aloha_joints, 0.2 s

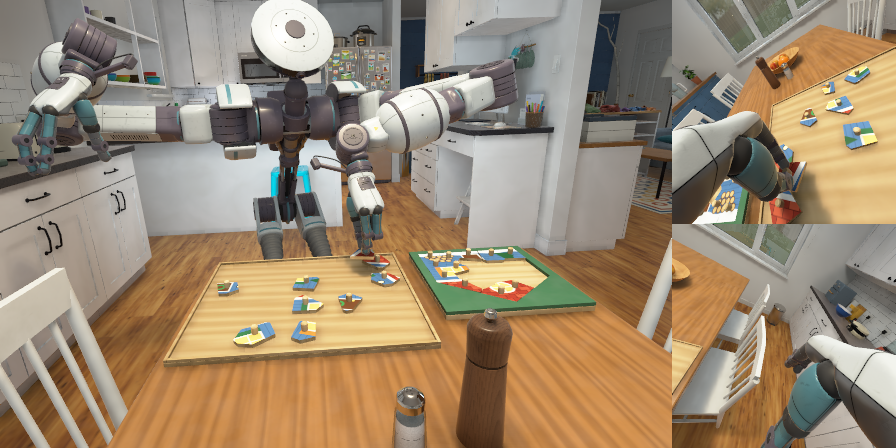R joints 119 100 -56 129 -105 93 -119, 519 -538 312, 0 1 -100, 82 -57 0, 119, tips 21 -14 152, 30 130 154, 6 130 155. L joints 139 39 -112 132 51 -79 104, 621 45 76, 0 0 -100, -100 -4 0, 0, tips 21 -44 153, 24 -72 155, 8 -55 85. Torso joints 291. Base. Camera 1424 -269 407, -91 28 -31, 30 95 -4
[2.428, 0.675, -1.952, 2.312, 0.898, -1.383, 1.808, 0.00, 0.021, -0.044, 0.153, 0.024, -0.072, 0.155, 0.008, -0.055, 0.085, 2.075, 1.737, -0.981, 2.258, -1.833, 1.629, -2.075, 1.00, 0.021, -0.014, 0.152, 0.030, 0.130, 0.154, 0.006, 0.130, 0.155, 0.291, 0.000, 0.000, 0.000]

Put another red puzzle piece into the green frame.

[2.467, 0.800, -1.979, 2.260, 0.922, -1.187, 1.518, 0.00, 0.022, -0.052, 0.151, 0.025, -0.065, 0.152, 0.008, -0.055, 0.081, 2.077, 1.734, -0.976, 2.257, -1.832, 1.636, -2.074, 1.00, 0.021, -0.014, 0.152, 0.030, 0.130, 0.154, 0.006, 0.130, 0.155, 0.290, 0.000, 0.000, 0.000]
